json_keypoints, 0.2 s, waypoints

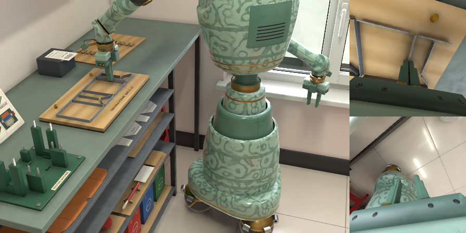R 3 -377 549, 1 1 -100, -87 -50 -1, 30. L 82 569 839, -2 -3 -100, 76 -65 1, 1. Base. Camera -1539 921 1652, 80 -31 -52, -37 -93 -2
{"right": {"points": [1.9, -378.7, 669.0, 24.5, -364.7, 549.3, -18.9, -389.7, 548.6]}, "left": {"points": [84.1, 572.1, 958.5, 90.2, 561.9, 838.6, 74.2, 575.5, 838.5]}, "base": [0.0, 0.0, 0.000]}

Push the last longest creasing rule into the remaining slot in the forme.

{"right": {"points": [2.0, -378.7, 668.9, 24.6, -364.6, 549.3, -18.7, -389.6, 548.6]}, "left": {"points": [83.0, 569.3, 953.2, 89.5, 561.2, 833.2, 74.2, 574.2, 833.2]}, "base": [0.0, -0.1, 0.000]}
